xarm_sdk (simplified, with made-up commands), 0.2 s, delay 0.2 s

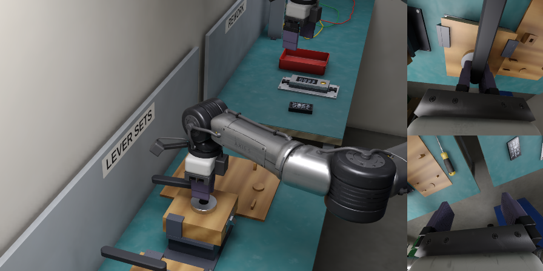R 517 38 314, 0 0 -100, 0 -100 0, 94. L 482 548 145, 1 0 -100, 25 -97 0, 19. Camera -11 1336 861, 45 -72 -53, -84 -55 3
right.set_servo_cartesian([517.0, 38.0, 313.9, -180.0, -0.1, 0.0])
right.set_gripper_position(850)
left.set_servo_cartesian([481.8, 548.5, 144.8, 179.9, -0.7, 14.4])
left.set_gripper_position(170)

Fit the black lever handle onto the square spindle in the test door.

right.set_servo_cartesian([516.3, 38.0, 313.0, -180.0, 0.0, 0.0])
left.set_servo_cartesian([477.9, 547.5, 133.9, 179.9, -0.1, 14.4])
left.set_gripper_position(0)
